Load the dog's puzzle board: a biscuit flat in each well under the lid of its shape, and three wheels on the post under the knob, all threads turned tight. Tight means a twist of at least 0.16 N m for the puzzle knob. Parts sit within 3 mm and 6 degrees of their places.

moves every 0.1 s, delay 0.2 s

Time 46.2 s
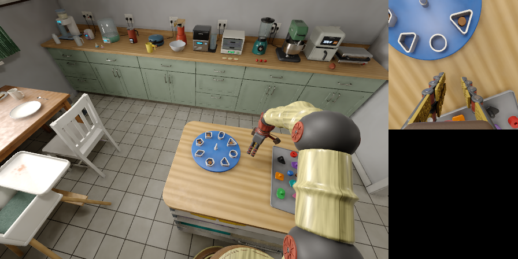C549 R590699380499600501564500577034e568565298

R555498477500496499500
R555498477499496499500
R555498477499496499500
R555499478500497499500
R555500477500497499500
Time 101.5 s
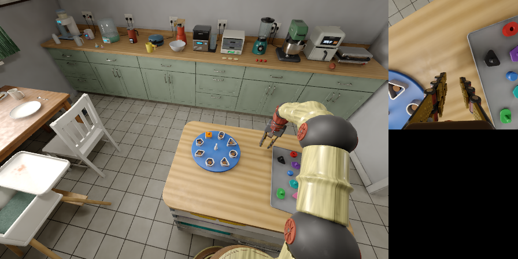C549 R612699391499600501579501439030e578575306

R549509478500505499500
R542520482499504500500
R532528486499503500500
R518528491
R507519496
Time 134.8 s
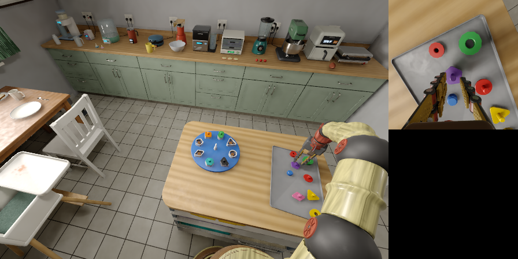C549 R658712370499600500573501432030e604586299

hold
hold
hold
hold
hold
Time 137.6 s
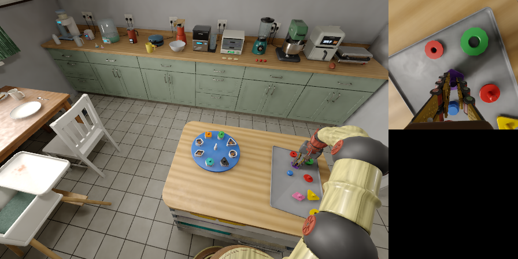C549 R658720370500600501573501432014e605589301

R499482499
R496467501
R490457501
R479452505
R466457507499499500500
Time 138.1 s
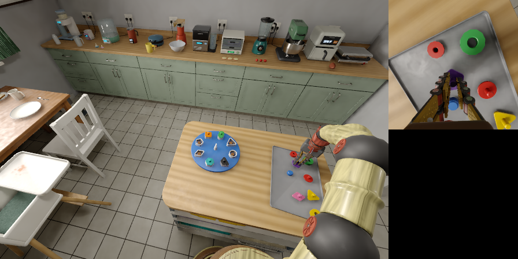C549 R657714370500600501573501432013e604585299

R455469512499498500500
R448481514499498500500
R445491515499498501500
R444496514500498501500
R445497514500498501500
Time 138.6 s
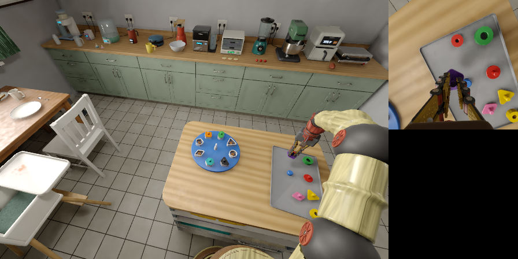C549 R641696375501600500575500433013e592572298

R444498513500498501500
R445498514500498501500
R445499514501498501500
R445499514501498500500
R445498514500498500500
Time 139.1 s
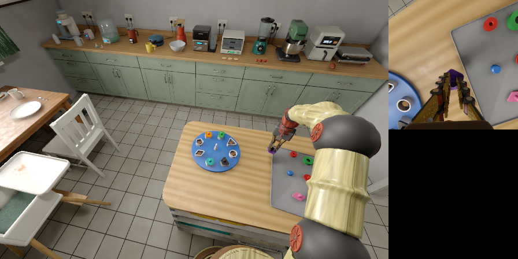C549 R613695383500600500577500436013e579568300

R445498513500497501500
R446498513
R447498513501498501500
R447498514500498501500
R446498514500498501500
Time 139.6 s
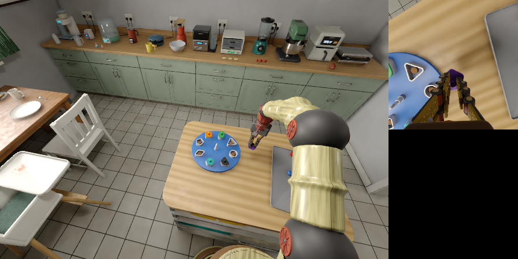C549 R589695390501600500579499439013e566568304

R446498514500498501500
R446499513501498500500
R446498513501497500500
R446497514
R446498513500498501500
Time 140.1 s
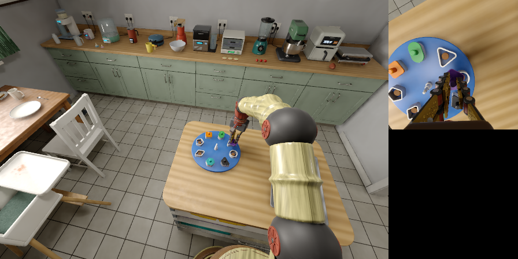C549 R561695398500600500581499442013e553570308

R446498514500498501500
R446499513500497501500
R446501514
R448506513501498501500
R454517511501498501500
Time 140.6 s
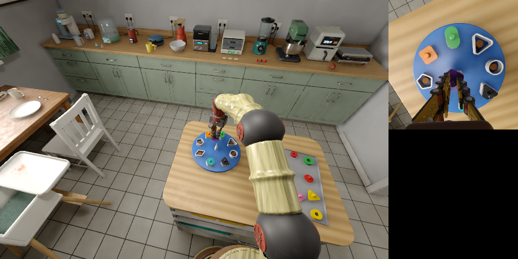C549 R531695406501600500584499445013e540576313

R463524509
R479525504
R491518501
R500508499
hold
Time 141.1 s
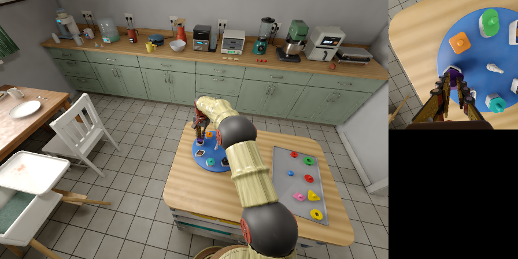C549 R511703412501600500585499447013e530587319

hold
hold
hold
hold
R501498498
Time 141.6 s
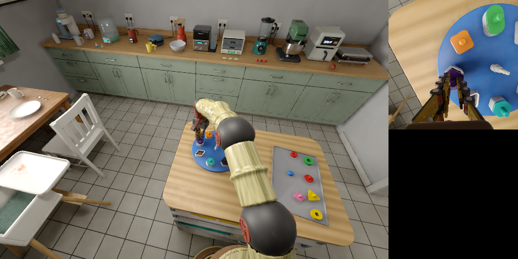C549 R510707412500600500585500447013e529589319

R503498497
hold
R502498498
hold
hold
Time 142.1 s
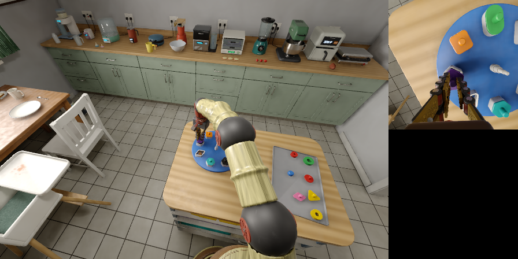C549 R511707412500600500585500447013e529588319

R501501499500499500500
R501505499
R501508499
R501509499
R501508498
R501506498
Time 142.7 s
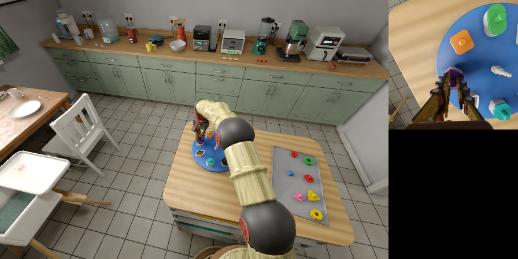C549 R511709412500600500586500448013e529590320

R501502498
hold
hold
R501500498500500500516
hold
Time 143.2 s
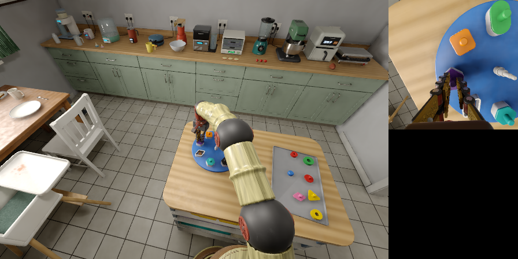C549 R511712413500600500586500448013e529592321

hold
hold
hold
hold
hold
hold
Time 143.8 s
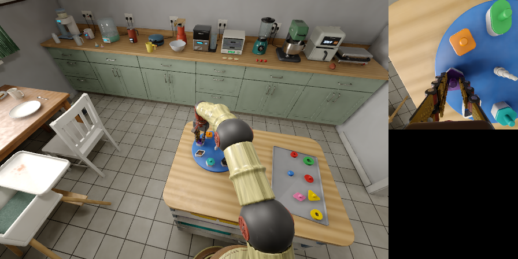C549 R511713412500600500586500448029e529592321

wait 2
R500491498
R501483498
R507472495500501500500
R516467488500502500500
R529470480500503500500
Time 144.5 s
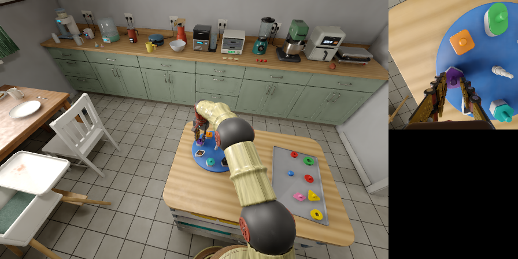C549 R511709412500600500585500448030e529590319

R540479472500504500500
R547490468499504500500
R548495468500504500500
R548498468499505500500
R547498467499505500500
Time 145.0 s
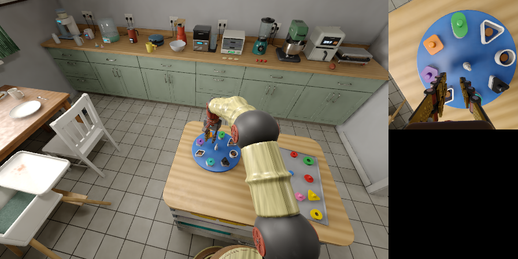C549 R526699402500600501583501444030e538575311

R548498467499505499500
R548499466500504499500
R548498467500504499500
R548498467499505500500
R548498468499505500500
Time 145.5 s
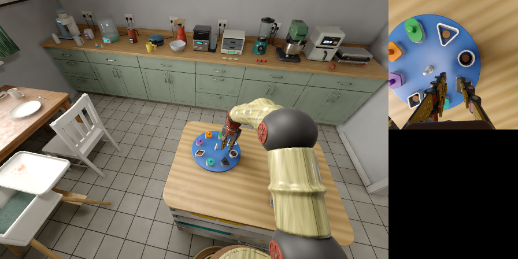C549 R552699385500600501577501437030e549565301

R548499468500505499500
R548498467500504499500
R548498467499504499500
R548498467499505499500
R548498468500505499500
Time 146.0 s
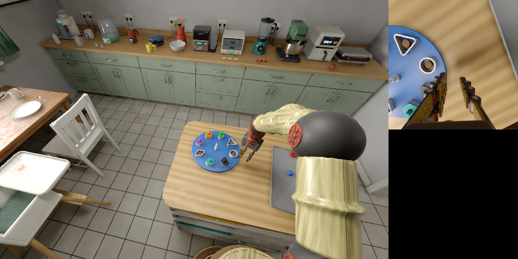C549 R575699369499600501572501431030e560558292

R548498467500505500500
R549499467499505500500
R549499467499504499500
R548499468500504499500
R548498468500505499500
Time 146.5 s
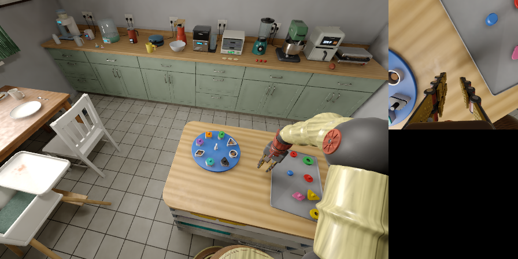C549 R599699353499600501566501425030e570555284

R548498468499505499500
R548498468499504499500
R548500467499504499500
R547504468500505499500
R545509469500505499500
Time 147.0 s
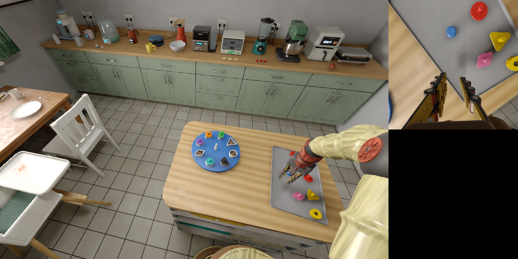C549 R623699337499600501560501420030e581554276

R539519473499504499500
R531527479499503499500
R518528488
R507521495
R500509500
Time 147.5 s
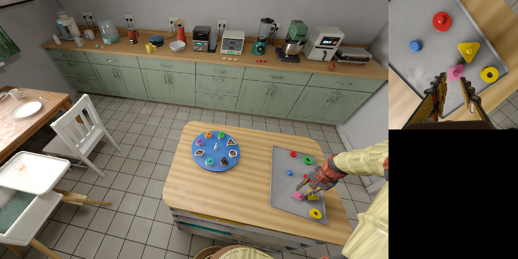C549 R641707325499600500554501416030e593558274

hold
hold
hold
hold
hold
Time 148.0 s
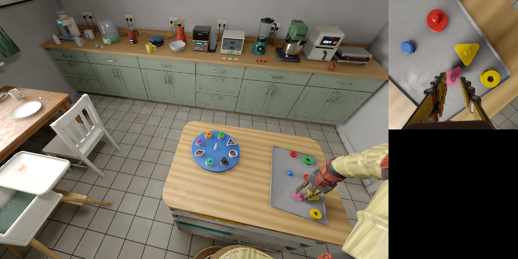C549 R643712323500600500554500416030e596562275

hold
R498499500
R497499500
hold
hold
hold
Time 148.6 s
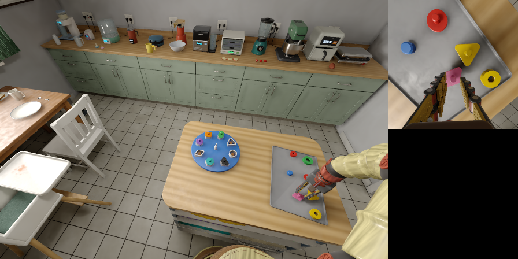C549 R642713323500600500554500416030e596562275

R499501499
R499505499
R498511499
R499514499500500500480
R498513499
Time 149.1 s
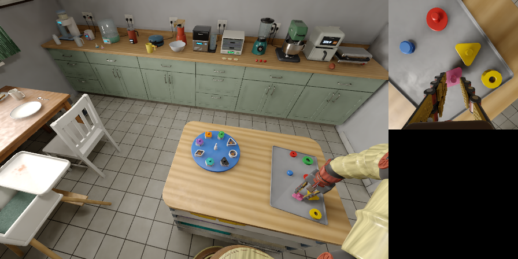C549 R642714323500600500554500416030e596562276

R499509499
hold
hold
hold
hold
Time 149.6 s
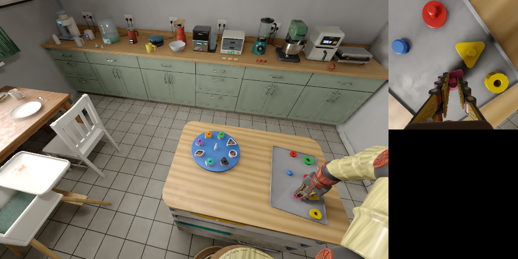C549 R642720323500600500554500416015e598566278

R499499500500500500494
R499499500500500500494
hold
hold
R499491499
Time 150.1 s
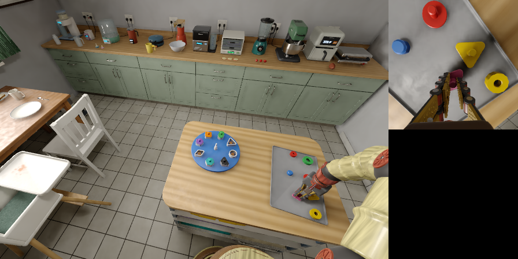C549 R642720323500600500554500416014e598566278

R498482499
R493468502
R485460505500499500500
R472461513500497500500
R460470518500496500500
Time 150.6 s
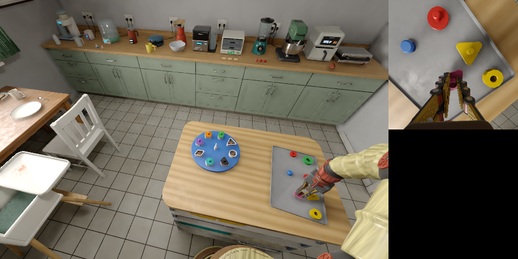C549 R641712324500600500554500416014e595562275

R452482523500495500500
R450490525500495501500
R449496525500495501500
R448498524500495501500
R448498523500495501500
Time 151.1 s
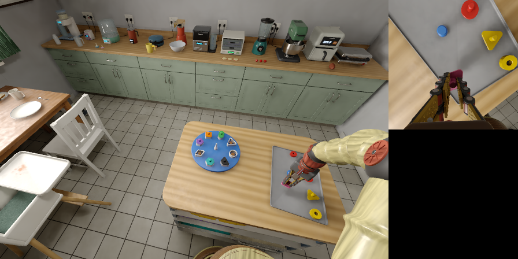C549 R621701334501600500560500420014e582554275

R448498524500494501500
R448499524501494501500
R448499524501495501500
R449499524501495501500
R449498524500495501500
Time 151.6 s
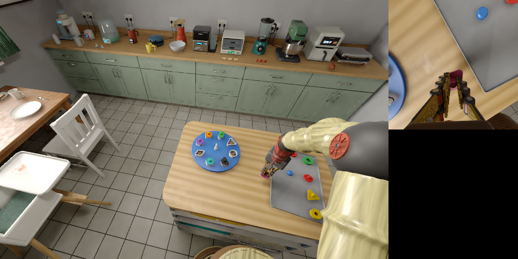C549 R595701347501600500567499426014e570553280

R449499524500494501500
R449499524500494501500
R449500524501495502500
R450499524501495502500
R450499523501495501500
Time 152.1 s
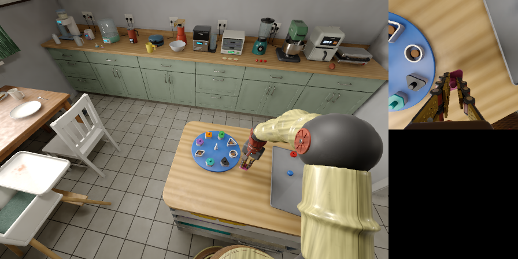C549 R570700360501600500574499433014e559555287

R450498524501495501500
R449499524500495501500
R449499524500494501500
R450499524500494501500
R450498524501495501500
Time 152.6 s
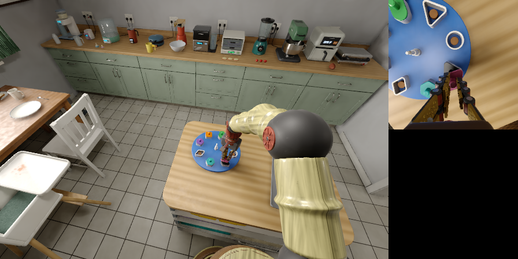C549 R545701373501600500580499439014e548559294

R450499523501495501500
R450501523501495501500
R454506522501495501500
R459511519501496501500
R473513512500497501500
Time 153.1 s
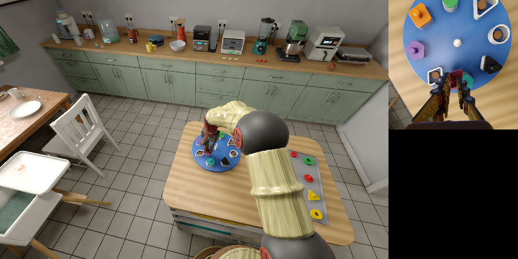C549 R519701385501600500585499447014e535566302

R486511506
R497507501
hold
R501498498501500500500
hold
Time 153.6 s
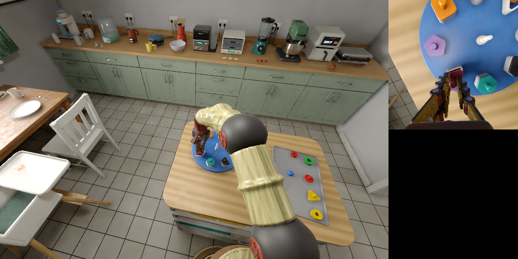C549 R510707390500600500587500450014e529574307

hold
R502502499
R504505499
R503508499
R502508499
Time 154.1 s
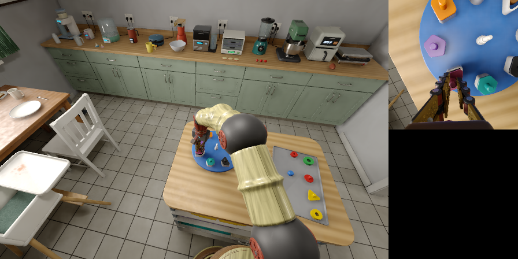C549 R510708390500600500587500450014e529574307

R501508498
R500506498
R500503499
hold
Re498501507
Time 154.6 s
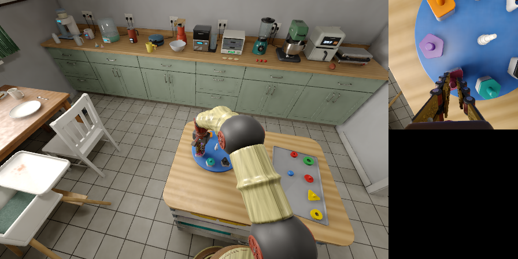C549 R510712390500600500587500450014e529577309

hold
hold
hold
R501499498500500500516
hold
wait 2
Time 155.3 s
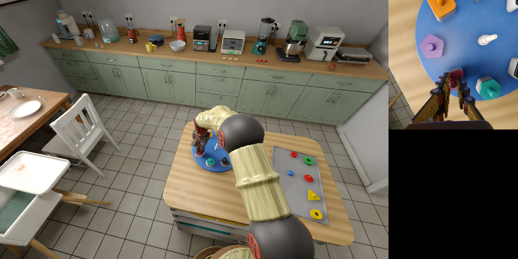C549 R510712391500600500587500450014e529576310

R501499498
hold
hold
hold
hold
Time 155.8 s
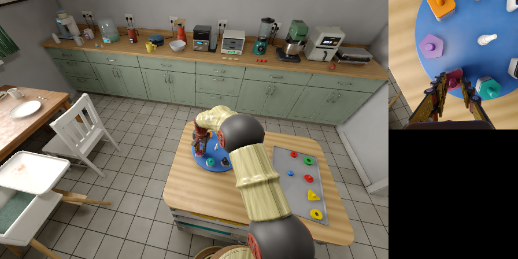C549 R510713390500600500587500450030e529576310

hold
R500492498
R502483498
R509471497
R519466494500501500500
R535470490500502500500
R548480487500502500500
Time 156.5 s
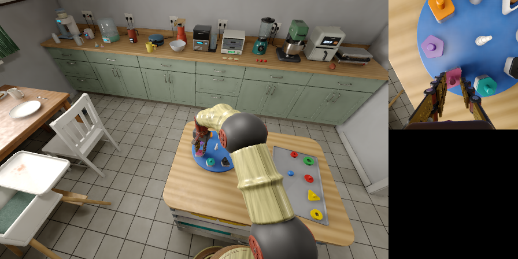C549 R511709390500600500587500450030e530573307

R556490485500502500500
R557495485500503500500
R556498485
R556498485499502499500
R557498484499503499500
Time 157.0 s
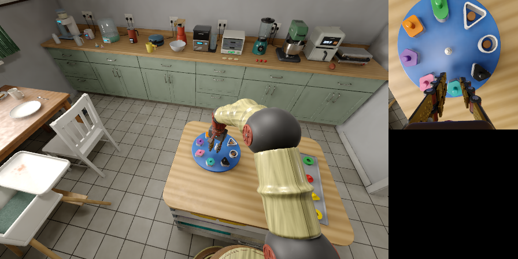C549 R534699384499600501585501447030e542564301

R557498484500503499500
R557498485500503499500
R557498484500502499500
R557499485500502499500
R557499485500502499500
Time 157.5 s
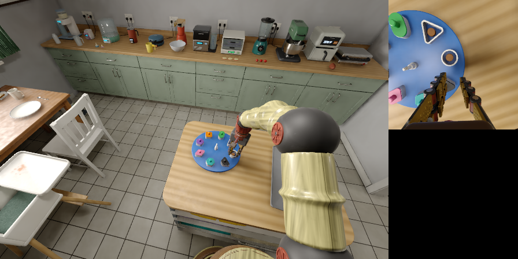C549 R562699377500600500582501443030e555560296

R557499485500503499500
R557498484
R557498484500502500500
R557498484500503500500
R557499485500503499500
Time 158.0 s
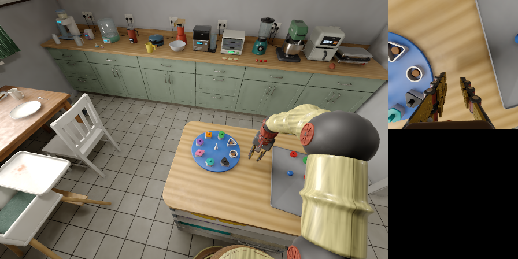C549 R590699369500600501580501440030e568559293

R556499485499503499500
R556498485499502499500
R557498485500502499500
R557498484500502499500
R557498484500503499500
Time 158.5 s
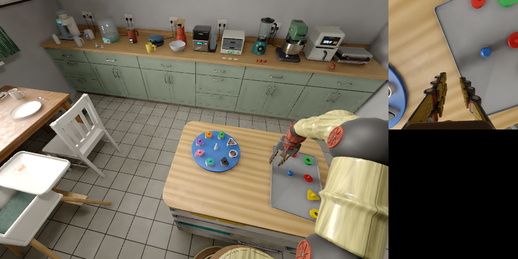C549 R618699362499600500577501436030e581561290

R556498485500503499500
R556500485500503499500
R555503485500502499500
R554508486500502499500
R546519488500502499500
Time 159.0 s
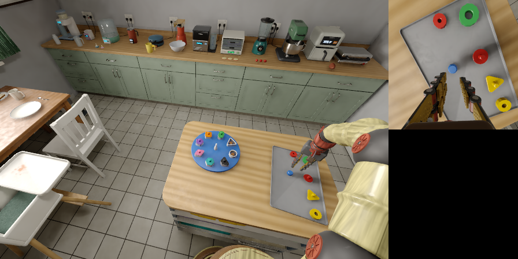C549 R647699354499600500574501433030e595566287

R536528490500502499500
R520528494
R507520498
R499509499
hold
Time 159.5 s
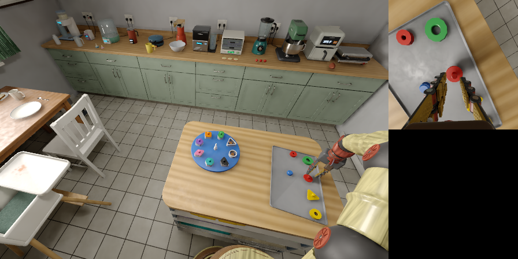C549 R667710349499600500572501431030e608577288

hold
hold
hold
R499502499
R498505499
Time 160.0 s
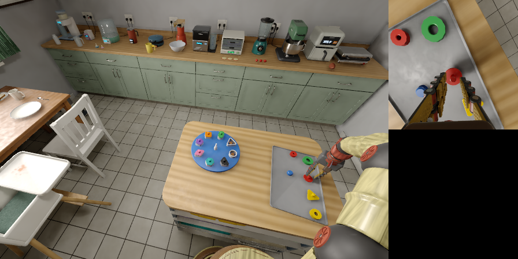C549 R668712349500600500572500431030e609579288

R497511498
R498514499500500499479
R499514499
R499508500
R499502500
